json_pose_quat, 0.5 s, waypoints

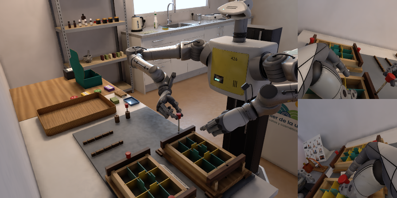R 512 54 959, -11 90 -42, 99 12 1, 4, tips 16 37 134, 16 66 136, 7 47 73, -11 45 64. L 483 194 964, 13 -78 -62, -99 -17 0, 18, tips 15 -28 134, 16 -77 136, 7 -47 80, -11 -43 71. Base. Camera 1069 687 1449, -49 -75 -43, -82 57 -6
{"right": {"position": [0.512, 0.054, 0.959], "rotation": [0.402, -0.557, -0.631, -0.360], "gripper": 0.004, "thumb": [0.016, 0.037, 0.134], "index": [0.016, 0.066, 0.136], "middle": [0.007, 0.047, 0.073], "ring": [-0.011, 0.045, 0.064]}, "left": {"position": [0.483, 0.194, 0.964], "rotation": [0.282, 0.687, -0.579, 0.336], "gripper": 0.018, "thumb": [0.015, -0.028, 0.134], "index": [0.016, -0.077, 0.136], "middle": [0.007, -0.047, 0.080], "ring": [-0.011, -0.043, 0.071]}, "base": [0.000, 0.000, 0.000]}

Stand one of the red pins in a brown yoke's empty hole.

{"right": {"position": [0.513, 0.054, 0.950], "rotation": [0.404, -0.555, -0.630, -0.364], "gripper": 0.000, "thumb": [0.018, 0.044, 0.133], "index": [0.017, 0.059, 0.134], "middle": [0.007, 0.047, 0.072]}, "left": {"ring": [-0.011, -0.043, 0.072]}}
